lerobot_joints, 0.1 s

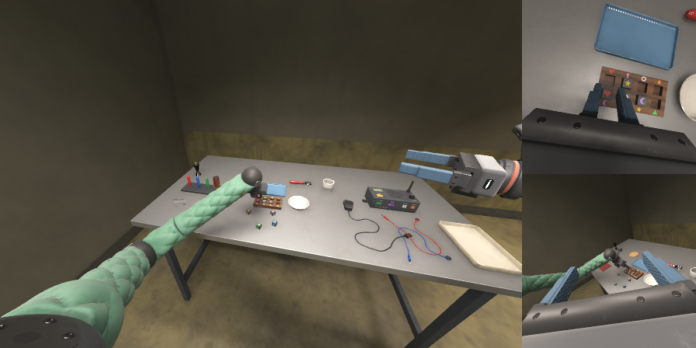R joints 34 37 -3 136 -89 62 0, 595 -160 444, 38 92 -7, 92 -38 -7, 110. L joints 37 40 -33 110 -149 93 46, 833 306 61, 52 9 -85, 17 -99 0, 26. Torso joints 681. Camera 147 31 615, 81 30 -50, 35 -94 0
{"right_j1.pos": 34.0, "right_j2.pos": 37.2, "right_j3.pos": -2.6, "right_j4.pos": 136.4, "right_j5.pos": -89.4, "right_j6.pos": 62.1, "right_j7.pos": -0.5, "right_grip.pos": 100, "left_j1.pos": 36.6, "left_j2.pos": 39.8, "left_j3.pos": -33.0, "left_j4.pos": 109.6, "left_j5.pos": -148.9, "left_j6.pos": 92.7, "left_j7.pos": 45.7, "left_grip.pos": 24, "t1.pos": 680.8}

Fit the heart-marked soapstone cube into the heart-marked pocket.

{"right_j1.pos": 34.0, "right_j2.pos": 37.2, "right_j3.pos": -2.6, "right_j4.pos": 136.4, "right_j5.pos": -89.4, "right_j6.pos": 62.1, "right_j7.pos": -0.5, "right_grip.pos": 100, "left_j1.pos": 36.5, "left_j2.pos": 39.8, "left_j3.pos": -33.1, "left_j4.pos": 109.5, "left_j5.pos": -149.1, "left_j6.pos": 92.5, "left_j7.pos": 45.7, "left_grip.pos": 24, "t1.pos": 680.7}
